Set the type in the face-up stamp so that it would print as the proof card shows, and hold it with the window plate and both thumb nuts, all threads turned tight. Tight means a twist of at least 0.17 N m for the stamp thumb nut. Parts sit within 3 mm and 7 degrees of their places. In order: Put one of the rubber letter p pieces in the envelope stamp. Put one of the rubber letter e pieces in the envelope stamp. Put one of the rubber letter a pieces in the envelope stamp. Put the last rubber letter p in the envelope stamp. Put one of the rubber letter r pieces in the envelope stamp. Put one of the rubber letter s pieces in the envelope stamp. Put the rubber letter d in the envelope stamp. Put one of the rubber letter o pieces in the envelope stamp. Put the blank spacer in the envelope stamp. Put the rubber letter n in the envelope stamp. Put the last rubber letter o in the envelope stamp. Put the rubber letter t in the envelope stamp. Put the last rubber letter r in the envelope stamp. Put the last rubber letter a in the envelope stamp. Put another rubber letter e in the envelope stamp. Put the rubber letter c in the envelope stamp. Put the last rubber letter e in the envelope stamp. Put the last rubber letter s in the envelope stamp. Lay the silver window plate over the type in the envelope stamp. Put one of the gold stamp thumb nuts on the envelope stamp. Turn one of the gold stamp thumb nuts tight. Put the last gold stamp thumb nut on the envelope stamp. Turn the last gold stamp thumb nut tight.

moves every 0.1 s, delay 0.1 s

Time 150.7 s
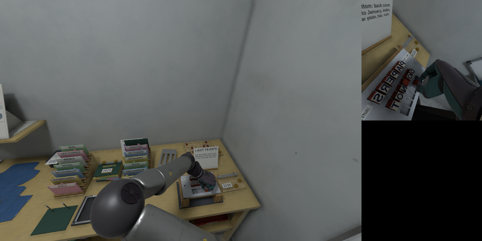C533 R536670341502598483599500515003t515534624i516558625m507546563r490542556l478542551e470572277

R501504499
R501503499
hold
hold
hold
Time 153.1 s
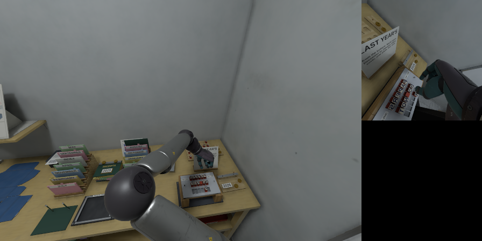C533 R534644363503598482599500515010t515529625i515565625m506543572r490540566l478540559e477568286

R493470565501499500500m500501502
R491481568
R489492569
R488503570
R487513569500499501500
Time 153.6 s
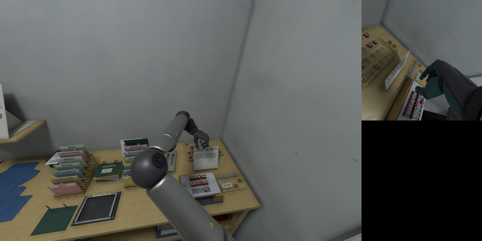C533 R530635388503598483599500516010t515529625i515565625m507544574r490540566l479539560e483576306

R486522567
R485529564
R485536560501499500500
R485543556501499500500
R486551543
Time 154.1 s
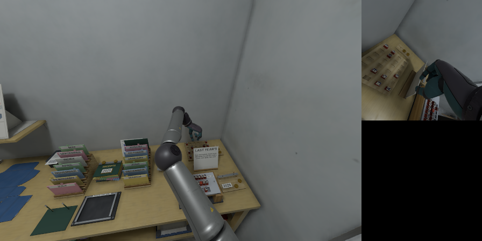C533 R524644413503598482599500516010t515529625i515565625m507544574r490540566l479539560e494594328

R487559526501499501500
R490563504e492534505
R493562483
R497559473
R499554472
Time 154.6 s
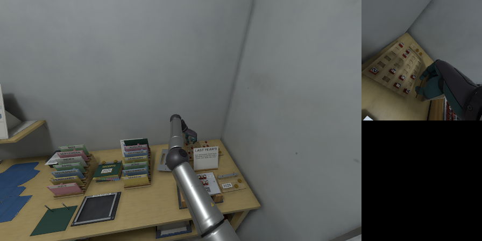C533 R519667419503598483599500517010t515529625i515565625m507544574r490540566l479539560e492607331

R501548479
R501540488
R501529494
R501517497
hold
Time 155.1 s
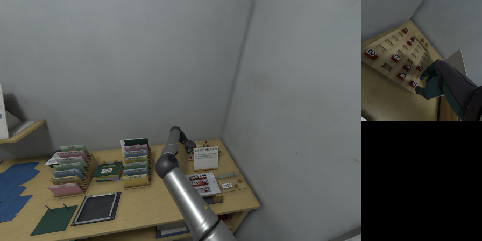C533 R519684413503598483599500517010t515529625i515565625m507544574r490540566l479539560e487611328

hold
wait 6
R502498499
hold
hold
hold
